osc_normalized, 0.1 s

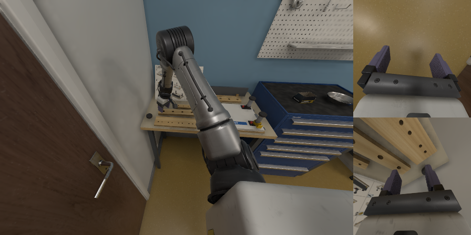R 312 -711 968, 17 -5 -98, 53 84 5, 57. L 74 360 392, -31 43 -84, 93 31 -19, 94. Base. Head -85 44. Camera 167 -82 1490, 6 -72 -69, -100 -9 0

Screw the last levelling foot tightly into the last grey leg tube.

[0.161, -0.018, -0.058, -0.026, -0.020, 0.178, -0.20, 0.000, 0.000, 0.000, 0.000, 0.000, 0.000, -1.00, 0.000, 0.000, 0.000, 0.000, 0.000]
